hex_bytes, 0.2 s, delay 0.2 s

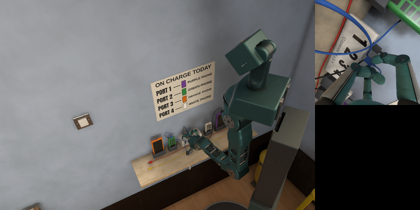R 67 1208 1065, -35 28 89, -19 -96 22, 26, tips 0 30 106, 17 10 137, -13 8 136. Base. Camera 1285, -8 65 76, 99 12 0

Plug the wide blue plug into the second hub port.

800800800800800800EC3800800800800800800800800800800800800
